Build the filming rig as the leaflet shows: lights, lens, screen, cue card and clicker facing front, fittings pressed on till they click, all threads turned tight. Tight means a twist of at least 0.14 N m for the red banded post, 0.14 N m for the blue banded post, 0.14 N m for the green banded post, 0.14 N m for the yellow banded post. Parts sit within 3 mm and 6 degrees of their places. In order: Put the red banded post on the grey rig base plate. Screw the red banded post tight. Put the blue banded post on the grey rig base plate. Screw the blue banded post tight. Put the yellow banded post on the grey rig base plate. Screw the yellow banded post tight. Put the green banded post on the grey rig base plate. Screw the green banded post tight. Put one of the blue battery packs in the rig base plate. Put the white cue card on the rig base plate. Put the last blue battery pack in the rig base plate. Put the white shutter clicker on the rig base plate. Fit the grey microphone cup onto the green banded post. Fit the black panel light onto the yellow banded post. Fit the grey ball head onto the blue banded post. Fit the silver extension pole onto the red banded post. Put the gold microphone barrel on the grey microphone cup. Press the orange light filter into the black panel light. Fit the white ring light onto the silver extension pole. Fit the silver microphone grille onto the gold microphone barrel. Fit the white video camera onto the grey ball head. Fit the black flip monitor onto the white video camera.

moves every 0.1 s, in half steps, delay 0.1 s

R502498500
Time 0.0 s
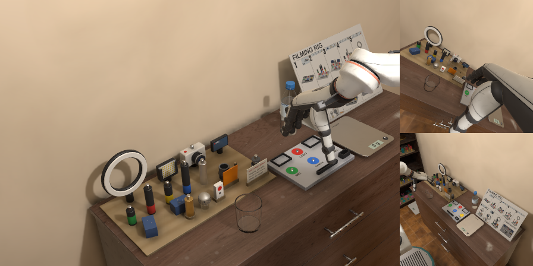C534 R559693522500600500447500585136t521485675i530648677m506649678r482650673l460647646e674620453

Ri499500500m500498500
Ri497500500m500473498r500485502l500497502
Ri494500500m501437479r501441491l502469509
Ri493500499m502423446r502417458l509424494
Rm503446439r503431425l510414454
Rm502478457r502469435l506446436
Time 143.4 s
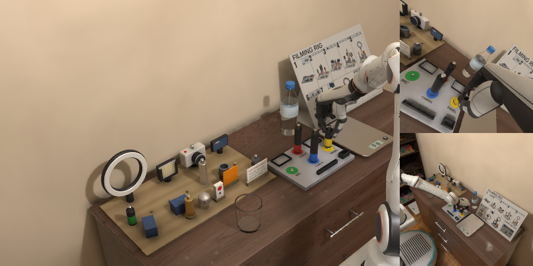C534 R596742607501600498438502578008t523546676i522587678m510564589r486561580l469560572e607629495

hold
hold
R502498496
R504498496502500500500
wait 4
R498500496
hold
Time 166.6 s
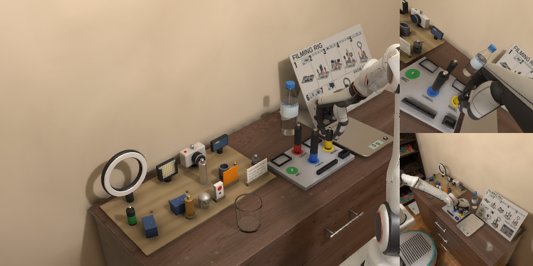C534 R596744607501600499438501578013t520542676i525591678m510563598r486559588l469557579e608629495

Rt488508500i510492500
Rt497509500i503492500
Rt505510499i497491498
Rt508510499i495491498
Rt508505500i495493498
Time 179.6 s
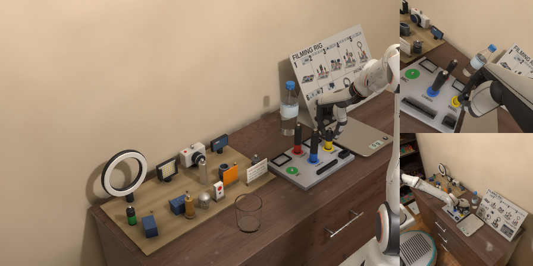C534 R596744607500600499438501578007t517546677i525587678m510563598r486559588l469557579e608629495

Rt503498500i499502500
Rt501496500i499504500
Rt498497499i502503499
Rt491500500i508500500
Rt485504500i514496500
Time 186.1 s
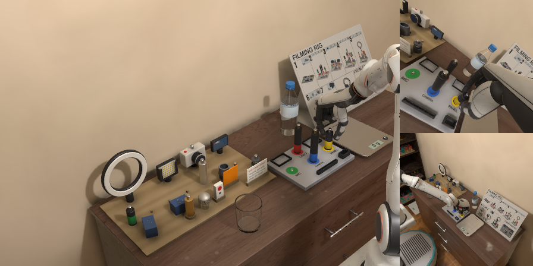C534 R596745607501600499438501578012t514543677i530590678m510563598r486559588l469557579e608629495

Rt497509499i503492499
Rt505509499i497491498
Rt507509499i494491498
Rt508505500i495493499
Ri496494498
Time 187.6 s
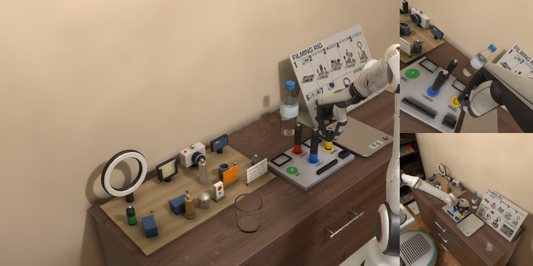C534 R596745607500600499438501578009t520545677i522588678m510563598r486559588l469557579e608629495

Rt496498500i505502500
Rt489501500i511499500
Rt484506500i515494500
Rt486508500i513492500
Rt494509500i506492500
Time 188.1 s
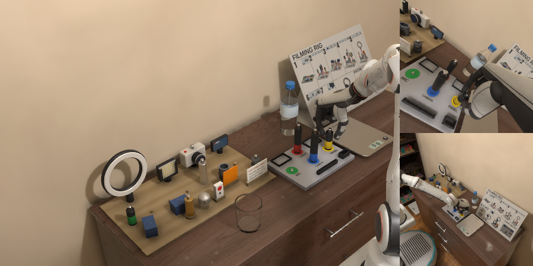C534 R597745607501600499438501578011t511544676i533589678m510563598r486559588l469557579e608629495

Rt502509500i499491499
Rt507510499i495490498
Rt508506500i495493498
hold
Rt508504499i495495498
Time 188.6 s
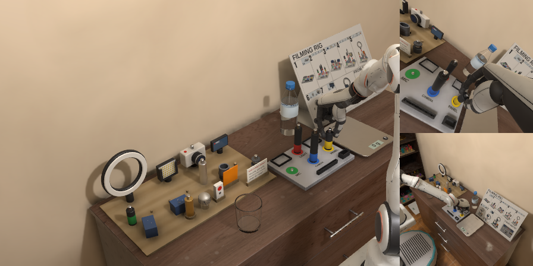C534 R596745607500600499438501578000t506553676i537581678m510563598r486559588l469557579e608629495

Rt510503499i494495498
Rt512503498i493495497
Rt513504498i493495497
Rt514505498i493495497
Rt515506499i493494498
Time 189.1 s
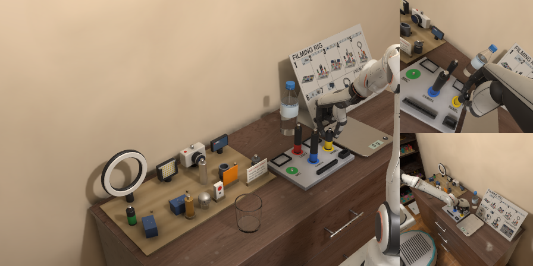C534 R596745607500600499437501578003t509549675i530585678m510563598r486559588l469557579e608630495

Rt514507499i495492498
Rt510507499
Rt508502499i499496498
Rt507496500i499502499
Rt507494501i499505500
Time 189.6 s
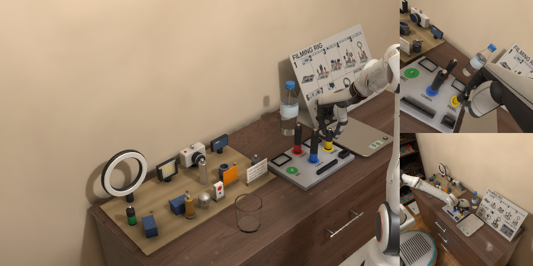C534 R597745608501600500438501578007t516547676i522587678m510563598r486559588l469557579e608630496

hold
Ri500502500
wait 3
Rt499499500m499500503r500500503l500499502
Rr500498505l500500502
Rt499501500m499499507r500498505l501498505
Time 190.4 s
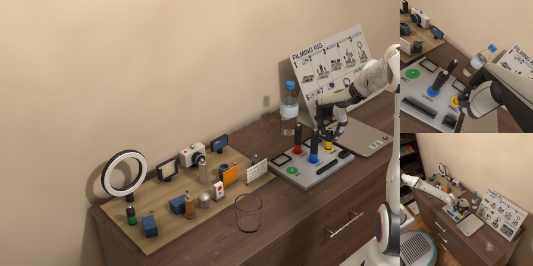C534 R596745607501600499438501578014t522542677i522591678m510563599r486559589l469557580e608629495

Rt500505500i500496500m500499505
hold
Rt500505500i500496500
Rt500502499
Rt502521493i503479493m500500497r500501497l500501498
Rt504539484i506462484m500499495r500500496l501501496
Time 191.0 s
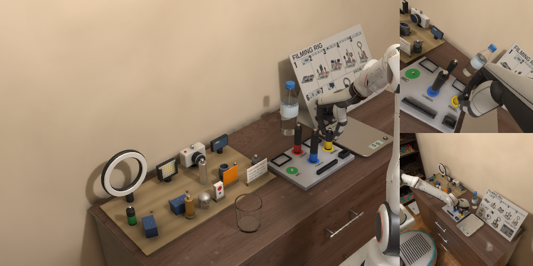C534 R596745607501600499438501578009t521545677i522589678m509561605r486557594l470555585e608629495

Rt506548477i509454476r500500496
Rm500500495r500500496l501501496
Rt504547478i505454476m500500495r500500496l501501496
Rt506547478r499500496
Rm500500496r499501496l500501497
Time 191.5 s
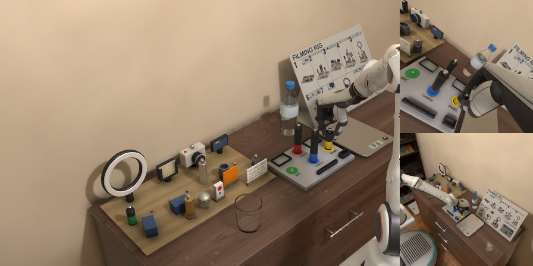C534 R597745607500600499438501578005t521548676i522587677m509561598r486557587l470557579e608629495

Rm500500496r500501496l500501497
hold
R500498498500504500500m500501496r500501497l500501497
R500498498500512500500
R498498498502516500500m500502498r499502498
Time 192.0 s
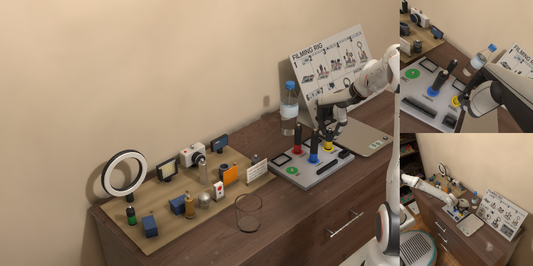C534 R597745607500600499439501579005t521548676i522587677m509561592r486558582l470558574e608629495

R500498500502516500500m500502498l500501499
R500498500500516500500
R500498500500516500500t510547478r500502499
R500498500502516498500
R500496500502516498500
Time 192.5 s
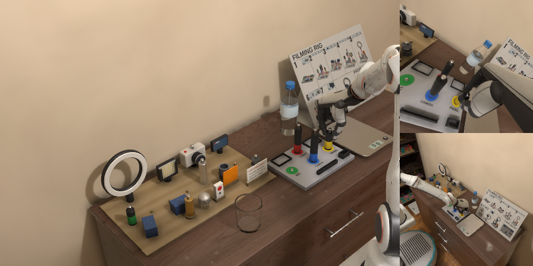C534 R596745607500600499451501587006t518548676i523587677m509564589r486560580l469560572e606628493

R502498500502516500500
R502498502502516500500
R502498502500516498500t514547478
R502498502500516498500
R502498502502514498500
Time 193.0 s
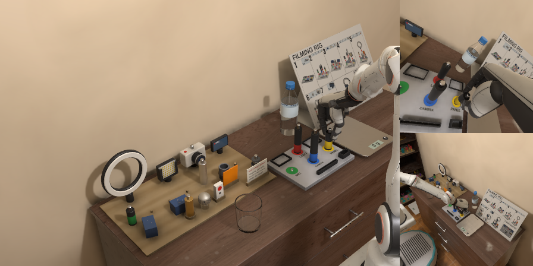C534 R596745607500600499464501593006t515548675i523587677m509564589r486561580l469560572e605627490

R502498500502510498500t517548477i508455477
R504498500502508498500
hold
R504498502502506498500
R504498502500506498500
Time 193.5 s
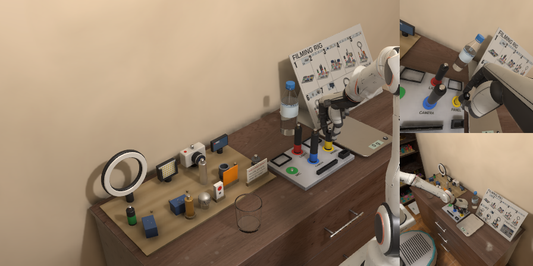C534 R596745607500600499472501596006t515548675i523586677m509564589r486561580l469560572e604626489

R504498502500506500500t518548477i508456478
R504498502502508500500
R504498500502508498500
R502498500502506498500t519548477
R504498502502506498500
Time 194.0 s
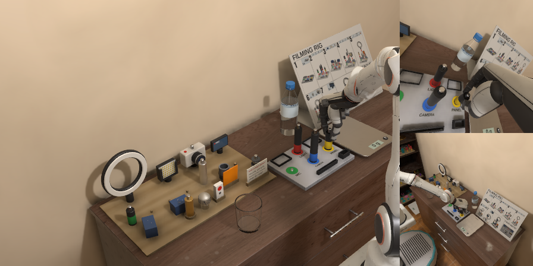C534 R596745607500600499477501597006t516548675i523587677m509564589r486561580l469560572e604626488

R504498502500506498500
R504498500500510498500
R504498500502514500500t520549476
R504498500502518500500
R500498498500498500500
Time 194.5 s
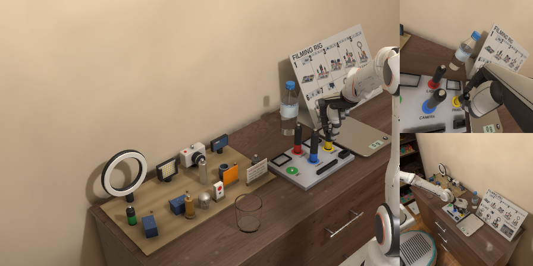C534 R596745607500600499484501599006t516548676i523586677m509564589r486561580l469560572e603626488

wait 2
Rt522549476
hold
Rt518538485i506466486
Rt506513496i501488496
Rt500499500i501500500
Ri501501500
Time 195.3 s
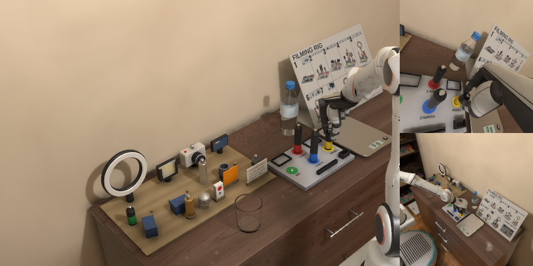C534 R596745607500600499482501598007t515547676i522587677m510564589r486561580l469560572e603626488

Rt501499500i500502500
Rt501499500i500502500
Rt502494500i500506500m500499502r500499502l500499502
Rt504491500i499508500m500500503r500500505l500500504
Rt505494500i499506500m500497511r500498505l500498505
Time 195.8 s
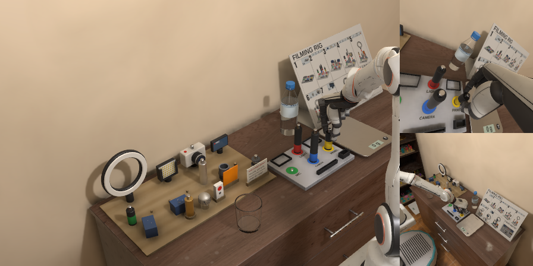C534 R596745607500600499483501599015t516542676i523593678m509563590r486560581l469559573e603626488

Ri499501500m500497511r500495506l501497508
Rt502500501m499499510r500497506l501498505
Rm499500503r500498505
Rm500500503l501500502
Rt501501500m500501503r500500503
